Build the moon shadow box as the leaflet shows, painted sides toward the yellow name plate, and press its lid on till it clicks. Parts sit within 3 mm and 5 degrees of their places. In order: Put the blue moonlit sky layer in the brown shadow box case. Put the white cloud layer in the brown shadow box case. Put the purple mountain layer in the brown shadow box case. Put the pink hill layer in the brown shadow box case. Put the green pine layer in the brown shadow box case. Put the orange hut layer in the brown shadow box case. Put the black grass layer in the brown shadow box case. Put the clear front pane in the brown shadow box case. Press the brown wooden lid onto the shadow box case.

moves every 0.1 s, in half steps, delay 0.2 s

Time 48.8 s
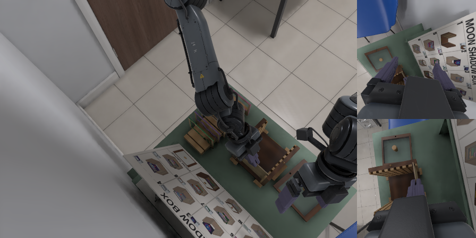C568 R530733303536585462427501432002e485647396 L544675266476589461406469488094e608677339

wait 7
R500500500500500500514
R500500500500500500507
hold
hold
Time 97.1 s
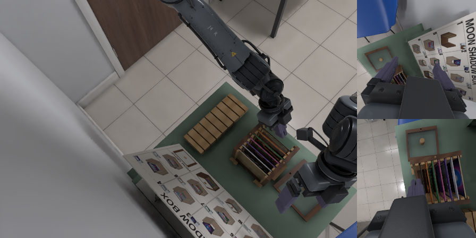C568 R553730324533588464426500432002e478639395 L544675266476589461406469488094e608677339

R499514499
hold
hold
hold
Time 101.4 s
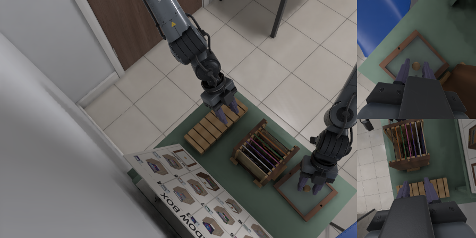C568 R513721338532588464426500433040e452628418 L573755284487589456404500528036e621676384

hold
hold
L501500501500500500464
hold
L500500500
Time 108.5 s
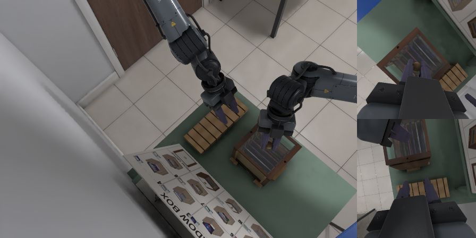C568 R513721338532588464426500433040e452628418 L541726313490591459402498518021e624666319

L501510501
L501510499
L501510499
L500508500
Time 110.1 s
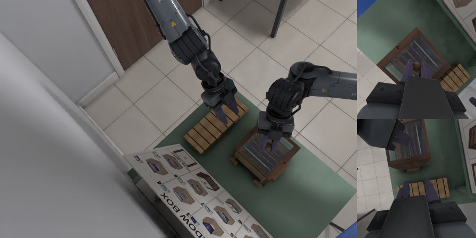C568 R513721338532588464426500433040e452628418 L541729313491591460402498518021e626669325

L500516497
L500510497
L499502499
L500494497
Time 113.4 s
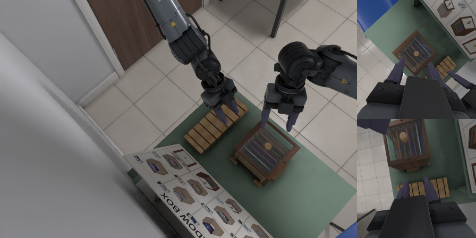C568 R513721338532588464426500433040e452628418 L543704322491591459402498518060e617648296

hold
hold
hold
hold
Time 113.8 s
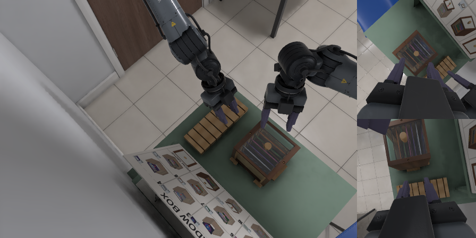C568 R513721338532588464426500433040e452628418 L543704322491591459402498518060e617648296

done
